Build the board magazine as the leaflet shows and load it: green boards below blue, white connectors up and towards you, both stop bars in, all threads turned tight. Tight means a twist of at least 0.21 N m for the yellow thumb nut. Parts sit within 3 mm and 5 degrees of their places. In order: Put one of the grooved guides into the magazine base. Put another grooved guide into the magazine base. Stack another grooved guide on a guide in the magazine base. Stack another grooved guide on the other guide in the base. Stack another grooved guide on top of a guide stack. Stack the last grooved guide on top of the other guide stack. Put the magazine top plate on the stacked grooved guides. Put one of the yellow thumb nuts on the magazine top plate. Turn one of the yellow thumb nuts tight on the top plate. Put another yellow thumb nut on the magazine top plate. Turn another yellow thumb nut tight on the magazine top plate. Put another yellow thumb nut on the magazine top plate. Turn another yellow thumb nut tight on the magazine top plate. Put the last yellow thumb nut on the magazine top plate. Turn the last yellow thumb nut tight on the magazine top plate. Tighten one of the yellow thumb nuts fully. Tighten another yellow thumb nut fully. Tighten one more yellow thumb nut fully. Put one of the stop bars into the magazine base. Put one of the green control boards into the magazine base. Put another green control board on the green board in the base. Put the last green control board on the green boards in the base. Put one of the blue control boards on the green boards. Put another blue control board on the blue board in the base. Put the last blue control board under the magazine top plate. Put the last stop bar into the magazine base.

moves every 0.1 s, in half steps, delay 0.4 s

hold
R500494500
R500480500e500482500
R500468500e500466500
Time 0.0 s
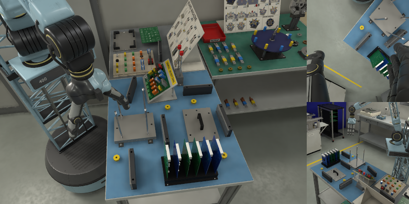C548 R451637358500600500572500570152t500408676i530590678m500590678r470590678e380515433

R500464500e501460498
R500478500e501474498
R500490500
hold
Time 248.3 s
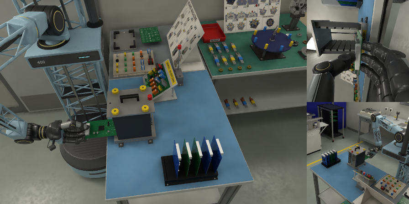C548 R409720402599507511493600499007t500484675i530515677m500515678r470515677e354603371

R524498505
R547498506
R567500508
R569500507e541502497
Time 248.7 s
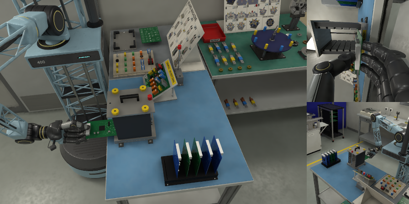C548 R409720402599507511493600499007t500484675i530515677m500515678r470515677e354603371

R570500508e548504497
R570500508
R565498509
R551498507
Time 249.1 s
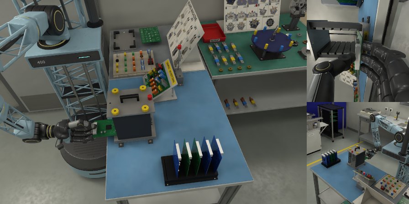C548 R419720404599507511493600499007t500484675i530515677m500515678r470515677e358603370

R531500505
hold
hold
R506502499500500497500
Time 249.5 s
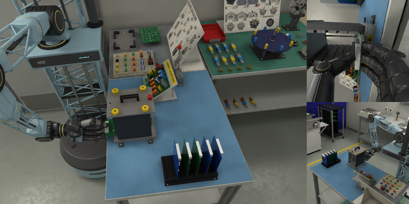C548 R433720405599507511493600500007t500484675i530515677m500515678r470515677e367603370

hold
R500500500500500500500
hold
hold
hold
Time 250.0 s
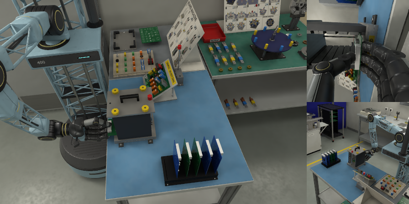C548 R435720405599508511492600499007t500484675i530514677m500514678r470514677e369602370

hold
R500500500500500500500
hold
Rt500521490
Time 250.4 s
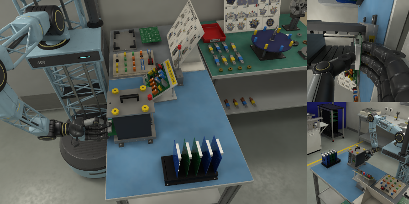C548 R435720405599509511491600499007t500484675i530514677m500514678r470514677e369602370

hold
Rt500513494i500493497m500492497r500493497
Rt500502500i500499500m500499500r500499500
Rt500499500i500501500m500501500r500501500
hold
Ri500501500m500501500r500501500
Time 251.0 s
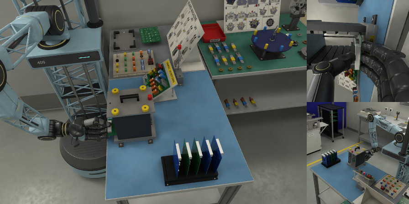C548 R435720405599509511491600499008t500483675i530515677m500515678r470515677e369602370

Rt500499500i500502500m500502500r500502500
Rt500496500i500505500m500505500r500505500
Ri500506500m500506500r500506500
Ri500506500m500506500r500507500
Ri500506500m500506500
Ri500506500m500506500r500506500
Ri500506501m500506501r500507501
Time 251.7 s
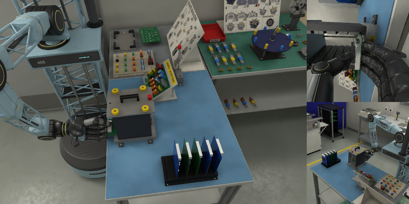C548 R435720405599509511491600499013t500480676i530516677m500516678r470516677e369601370

R491506499i500507501m500506501
R472508498501500496500m500506501r500507501
R459506496501500498500m500506501
R462494495500500507500i500506501
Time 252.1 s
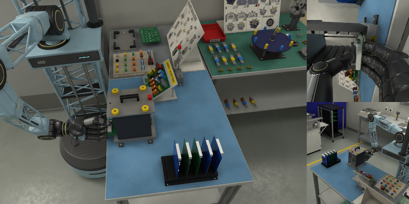C548 R435719406599509511491600499016t500478676i530518676m500518677r470518676e369601370

R482480497498500516500i500500501m500501501r500500501
R496474502497500522500t500499500i500497500m500498500r500497500
R503476502497500522500t500498500i500497500r500497500e538422522
R510478503499500519500i500498500r500498500
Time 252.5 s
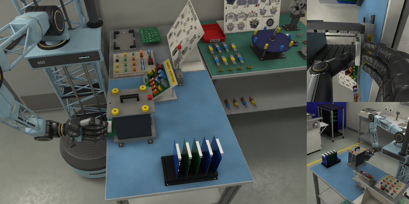C548 R430720405599509511491600500022t500478676i530524677m500523678r470524677e366602370

R519484504500500514500m500499500
R528492502
R532498503
R535500503
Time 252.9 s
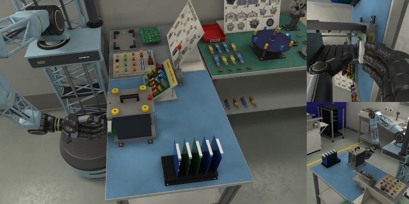C548 R429715405597523510477597498022t500477676i530522678m500522678r470522678e370588374

R535500505
R535500505
R531500505e525500503
R523500502
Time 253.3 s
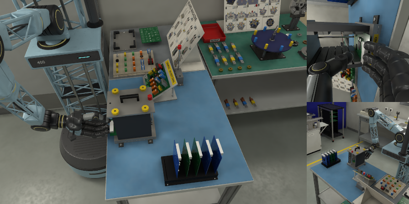C548 R435714406596527510473596498022t500476676i530521678m500522678r470522678e375582376

R515498503
hold
hold
hold
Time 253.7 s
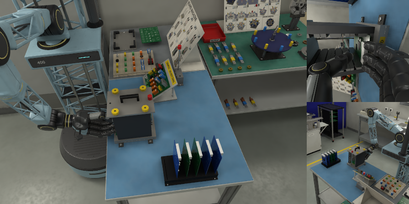C548 R442714406596527510473596498022t500476676i530521678m500522678r470522678e380582376

R503500500
hold
hold
hold
R475500497t500501500i500499500m500499500r500499500
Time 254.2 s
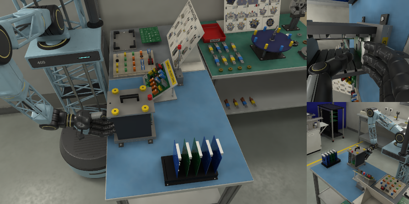C548 R443714407596527510473596498022t500476676i530521678m500522678r470522678e381581377

R448498490499500502500i500501500m500499500r500501500
R428480471497500510500t500506498i500497499m500497499r500498499e475450519
R427462451497500522500t500501500i500499500m500499500r500500501e494404543
R454450440498498528500i500500501r500501500e519378563
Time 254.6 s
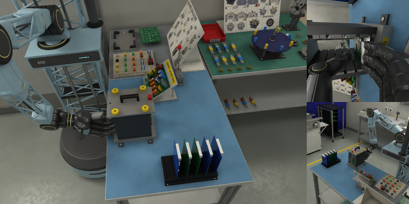C548 R443714406596527510473596498022t500476676i530521678m500522678r470522678e381581377

R483448437498498530500t500507498i500497499m500496499r500496499e537380573
R502446435496500529500t500500501i500499500m500499500r500499500e547386580
R521442436495500531500t500501500i500499500
R538442436496500534500t500506498i500496499m500497499r500497499
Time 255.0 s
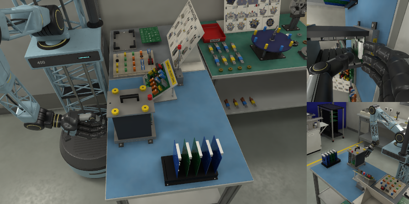C548 R429709399593537509463593496017t500479675i530520677m500520678r470521678e377572380

R558442436496500537500t500498501i500499501m500500501r500499501e556404601
R574444437496500537500e554418600
R583446441495500538500r500500501
R586454451493500537500
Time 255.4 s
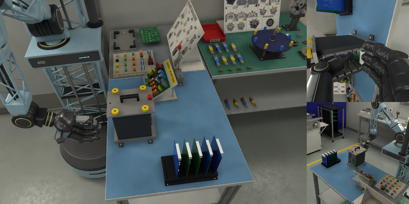C548 R430698387583555509445583494014t500481675i530519678m500519678r470520678e385549396

R587460461493500534500
R583466466495500531500
R582468467495500531500e550486547
R582472470495500531500e542492534
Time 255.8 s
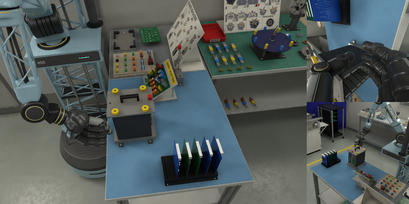C548 R444688374566575508426566493015t500480676i530518679m500519678r470519678e397532415

R581472472495500531500e542500527
R583474473495502531500e552508524
R586478475495502531500e559518520
R592478477495500531500e567526516
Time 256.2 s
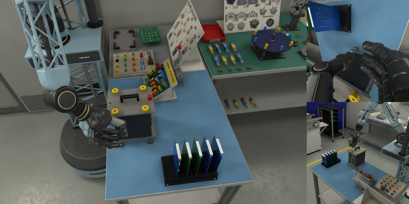C548 R461681367548588506413548490016t500479676i530518679m500519678r470519678e409527428

R597480478496500534500e572536509
R601478478495500535500e575546501
R605482479496500534500e588560501
R610484480496500534500e601574506
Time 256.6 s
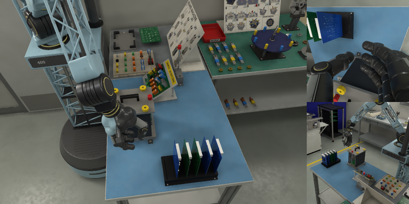C548 R478676361528596503405528490016t500479676i530518679m500519678r470519678e419528433

R615488483497500525500
R619492488498500513500
R605498493
R580504501
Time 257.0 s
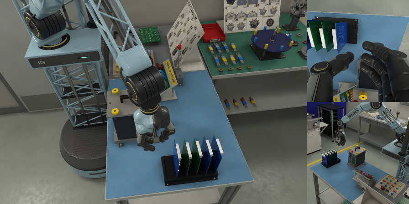C548 R498671356505600501401505489016t500479676i530518679m500519678r470519678e434538434

R551506504
R522504503
hold
hold
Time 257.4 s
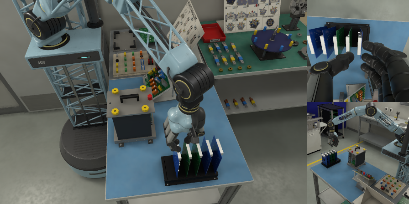C548 R521670354496600499401495489016t500479676i530518679m500519678r470519678e451553433

hold
R500528503
R502556504498500499500
R504572505
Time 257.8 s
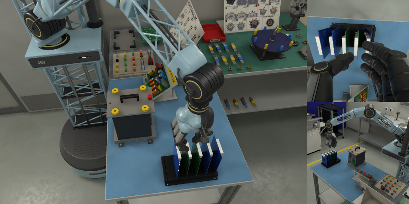C548 R525671355496600499401496489016t500479676i530518679m500519678r470519678e454558433

R503562502
R497546500
R496532499
R496522499
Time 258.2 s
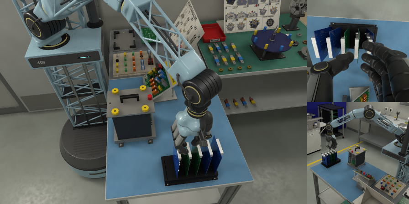C548 R526678355496600499401496489016t500479676i530518679m500519678r470519678e455559432

R494518501
R496510499
R497506500
Ri500501500
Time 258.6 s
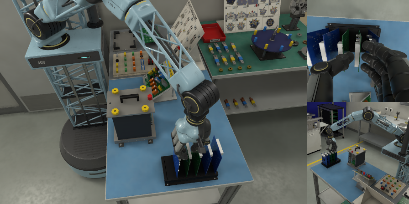C548 R526687355496600499401496489016t500479676i530518679m500519678r470519678e458564431

Ri500502500r500502500
Rt500501500i500498500m500499500r500499500
Rt500505500i500495500m500495500r500496500
hold
Rt500499500i500495500m500499500r500500501
Rt500508496i500496498m500497498r500498499
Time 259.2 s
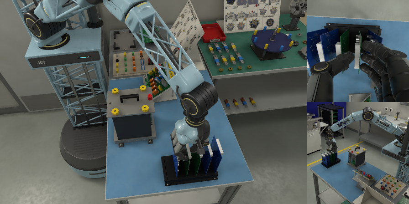C548 R525688355496600499401496489014t500480676i530517678m500517678r470517678e458564431

Rt500518492i500492496m500492496r500493497
R498498499t500525488i500489495m500489495r500489495
R498480499i500489495
R498458499i500488495m500489496
R500438500
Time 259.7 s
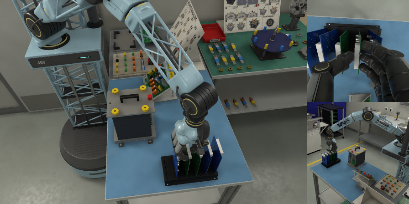C548 R525689355496600499401496489010t500481676i530513678m500514678r470514678e458565431

R500430500
R500410500
R496392502
R480382508501500491500e459430530
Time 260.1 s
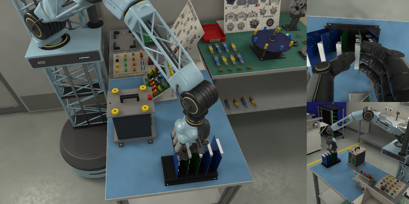C548 R525685355496600499401496489007t500483675i530513678m500514677r470514677e457563431

R460390516503500482500e436408535
R435410520503500475500e423398543
R416432522504500471500e418402550
R405450521506500467500e406410539
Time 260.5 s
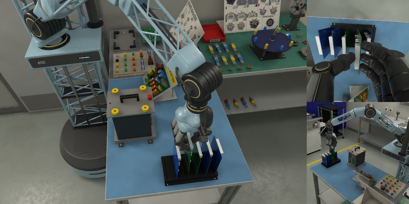C548 R525667355497600498401497489007t500483675i530513678m500514677r470514677e453555434

R397460518504500466500
R389466515504500466500
R391474516506500467500
R394480515506500467500
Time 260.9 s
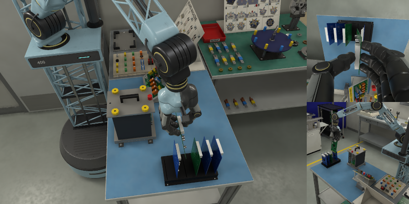C548 R514649359513599500401513489007t500483675i530513678m500514677r470514677e439535443

R394488515505498469500
R392492514505498469500
R392496514506500467500
R392502514507500466500
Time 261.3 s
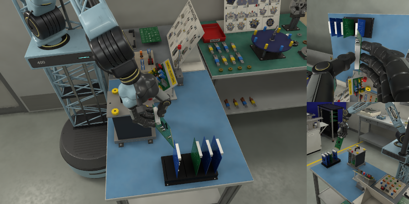C548 R493642363536593502407536490007t500483675i530513678m500514677r470514677e415520447

R388508516507498466500
R385512517505498465500
R381520519505498462500m500488495r500488495e453508462
R377528521506498460500
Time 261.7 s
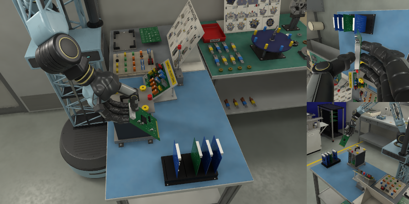C548 R472640366556583504418556491007t500483675i530513678m500514677r470514677e396513448

R373536523507498459500
R375544524507500459500
R383552527507498459500
R396558529508498461500
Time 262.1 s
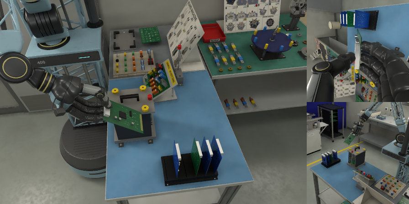C548 R449642370575566507434575492007t500483675i530513678m500514677r470514677e384512444

R410562527505498465500
R419566528506498467500
R429570531505498469500
R441574532504498473500e439606403
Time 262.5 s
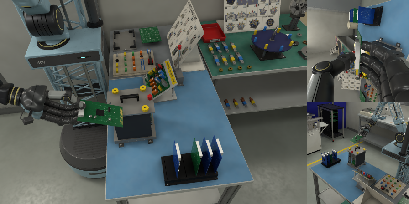C548 R424649375590543508458591495007t500483675i530513678m500514677r470514677e373520427

R449580535503498478500
R457596540
R465610546
R481616548e468610438
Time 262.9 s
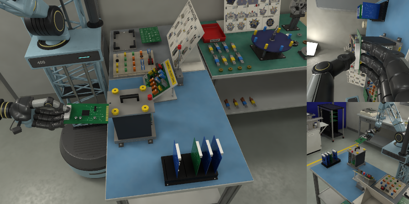C548 R407662381597520510480598498007t500483675i530513678m500514677r470514677e358538405

R498618548e480614442
R513618548e486618446
R519608545e490610456
R522584535e498588469
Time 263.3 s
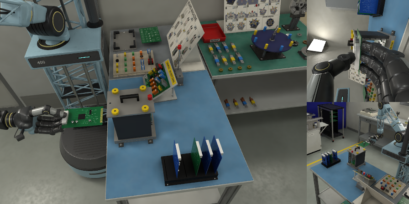C548 R398681389599510510490599499007t500483675i530513678m500514677r470514677e347560389

R518558523e501558481
R509528511e503528492
R502508504
hold
